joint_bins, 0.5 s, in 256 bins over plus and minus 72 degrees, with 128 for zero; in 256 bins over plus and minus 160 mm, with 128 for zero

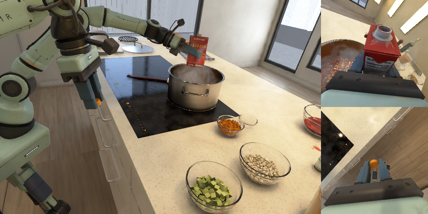R joints -8 38 65 69 -57 97 -131, 377 57 219, 18 10 -98, 21 -97 -6, 26. L joints 32 20 -9 64 65 36 121, 530 561 228, 94 7 -35, 21 -90 38, 51. Torso joints 291. Camera 668 -309 479, -26 82 -51, 93 35 8

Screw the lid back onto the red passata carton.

128 128 128 128 128 128 128 0 127 128 127 125 125 129 132 122 128
